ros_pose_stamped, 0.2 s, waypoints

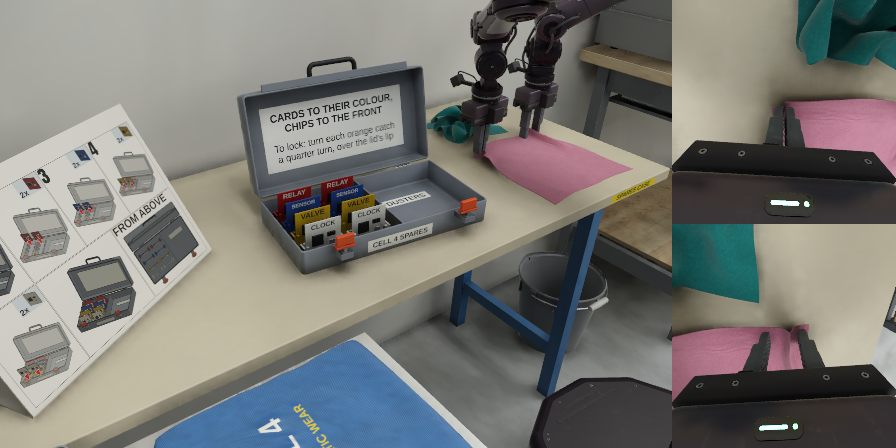R 572 -70 14, 0 0 -100, 8 -100 0, 35. L 552 122 23, 0 -1 -100, 8 -100 1, 2. Base. Camera -406 1101 638, 73 -44 -53, -52 -86 0
right_pose: {position: {x: 0.5723, y: -0.0705, z: 0.0138}, orientation: {x: 0.999, y: 0.038, z: 0.000, w: 0.002}}
right_gripper: {position: 0.0350}
left_pose: {position: {x: 0.5516, y: 0.1215, z: 0.0225}, orientation: {x: 0.999, y: 0.038, z: 0.000, w: 0.003}}
left_gripper: {position: 0.0021}
base: {forward: 0.0000, left: 0.0000, turn_left: 0.000}

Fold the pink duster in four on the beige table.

right_pose: {position: {x: 0.5718, y: -0.0702, z: 0.0115}, orientation: {x: 0.999, y: 0.039, z: 0.000, w: 0.001}}
right_gripper: {position: 0.0301}
left_pose: {position: {x: 0.5518, y: 0.1219, z: 0.0223}, orientation: {x: 0.999, y: 0.038, z: 0.000, w: 0.001}}
left_gripper: {position: 0.0000}
base: {forward: -0.0001, left: 0.0001, turn_left: 0.000}
